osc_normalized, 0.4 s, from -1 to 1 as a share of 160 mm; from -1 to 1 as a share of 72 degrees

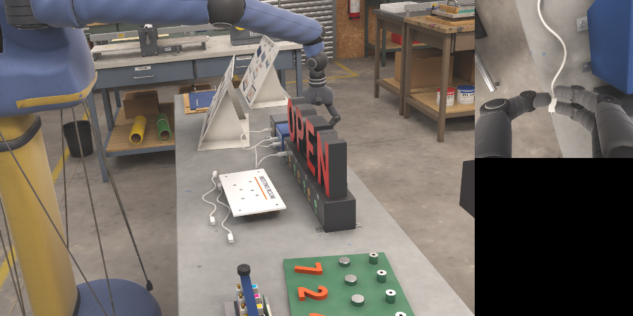R 961 -99 37, 3 7 -100, -96 29 -1, 4, tips 0 -16 158, 15 9 160, -15 13 160. Base. Camera 496 -1861 673, 8 93 -37, 99 -12 -8

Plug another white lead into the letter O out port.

[-0.007, -0.176, 0.413, -0.033, -0.035, -0.088, 1.00, 0.000, 0.000, 0.000, 0.000, -0.008, -0.008, 0.000, 0.000, 0.000, 0.000, 0.000, 0.000]
